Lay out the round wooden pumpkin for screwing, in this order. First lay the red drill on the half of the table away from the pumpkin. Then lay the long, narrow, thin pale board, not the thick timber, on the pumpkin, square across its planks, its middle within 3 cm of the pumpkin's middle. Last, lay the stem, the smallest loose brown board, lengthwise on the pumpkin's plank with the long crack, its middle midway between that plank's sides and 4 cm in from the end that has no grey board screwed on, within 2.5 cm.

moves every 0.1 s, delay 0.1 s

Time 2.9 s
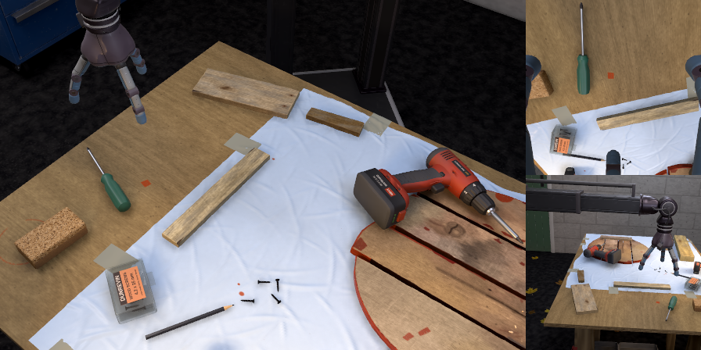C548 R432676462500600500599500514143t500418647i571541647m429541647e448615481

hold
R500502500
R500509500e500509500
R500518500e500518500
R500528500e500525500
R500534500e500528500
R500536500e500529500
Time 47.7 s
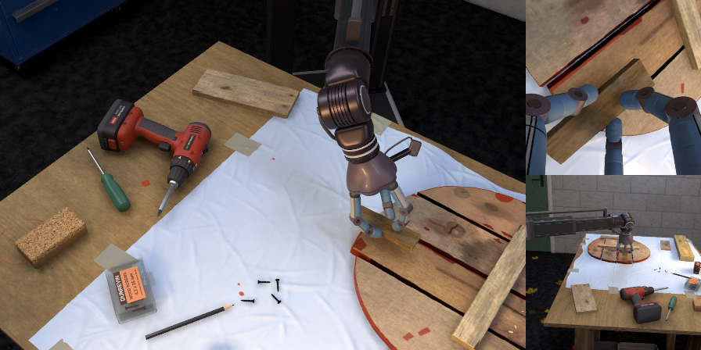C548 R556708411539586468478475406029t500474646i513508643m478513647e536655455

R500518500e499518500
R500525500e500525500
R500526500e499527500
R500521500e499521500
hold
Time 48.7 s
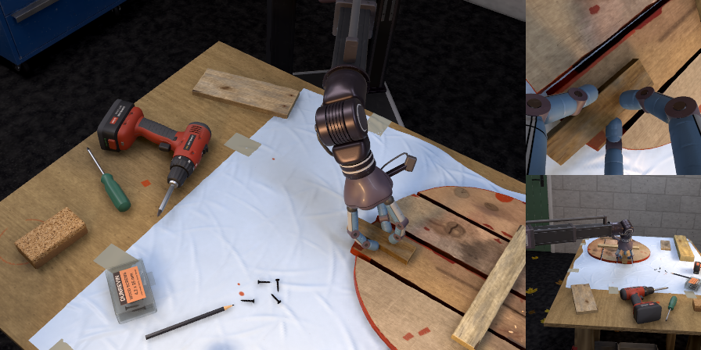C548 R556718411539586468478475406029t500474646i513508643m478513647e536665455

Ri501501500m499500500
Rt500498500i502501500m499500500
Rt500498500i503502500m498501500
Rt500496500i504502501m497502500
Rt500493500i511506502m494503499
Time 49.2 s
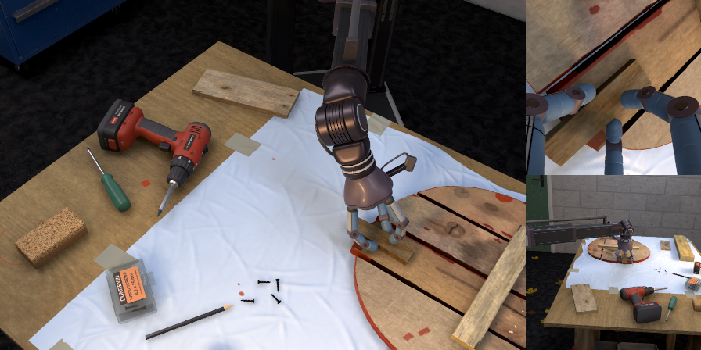C548 R556718411539586468478475406034t500471646i515509643m476515647e536665455

Rt500495500i512507503
Ri511506502m496501500
hold
Ri504502501
hold
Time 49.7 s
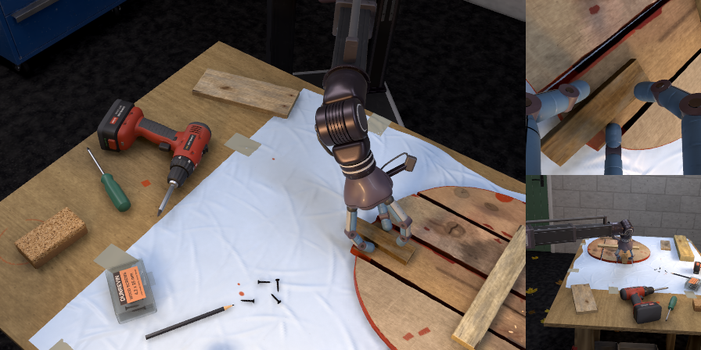C548 R556718411539586468478475406052t500465646i528516646m470517647e536665455

hold
R500499500
R500495500e500495500
R500488500e500488500
R500479500e499480500
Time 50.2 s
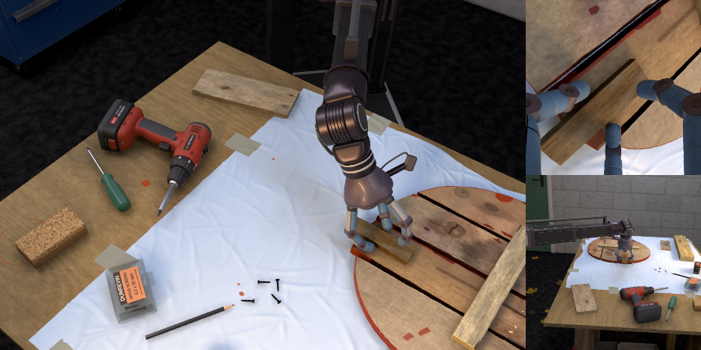C548 R556717411539586468478475406054t500465646i530517647m470517647e536664455

R500470500e498474501
R500464500e496471503
R500463500e497471503
R500464500e498471502
R500466500e499471501
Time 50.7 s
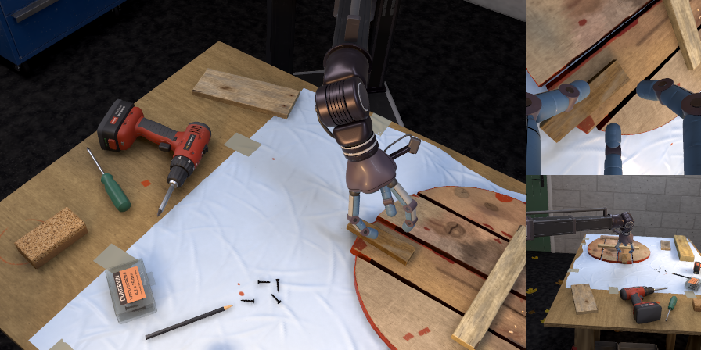C548 R556705411540585467478474406054t500465646i530517647m470517647e536654455

R500467500e500471500
R500467500e500471500
R500467500e500471500
R500469500e501471499
R500475500e502473498
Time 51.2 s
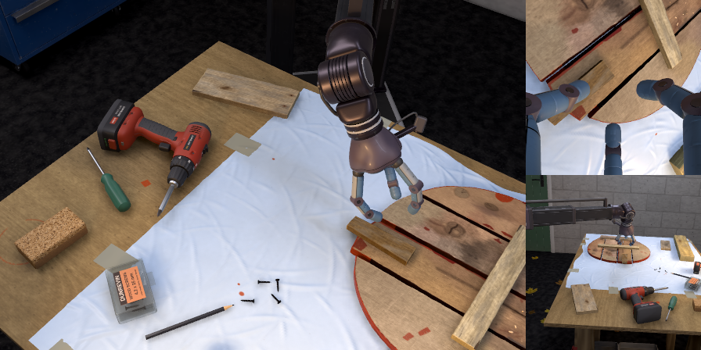C548 R556693411540585467478474406054t500465646i530517647m470517647e536642456

R500484500
hold
hold
hold
hold
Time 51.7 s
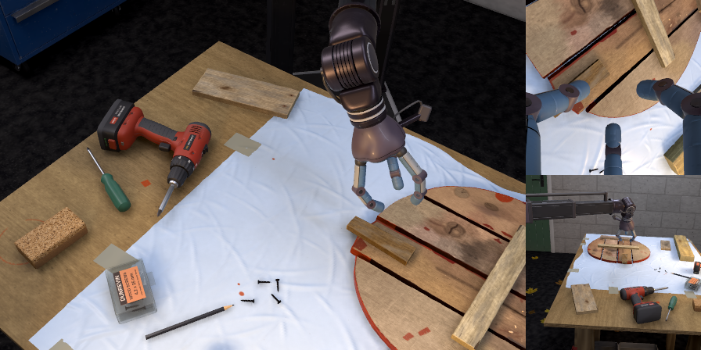C548 R556688411539586468478475406054t500465646i530517647m470517647e536634455

hold
hold
hold
hold
hold
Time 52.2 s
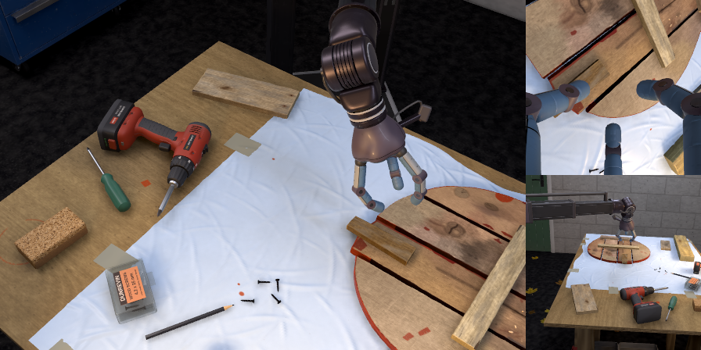C548 R556688411539586468478475406054t500465646i530517647m470517647e536635455

done
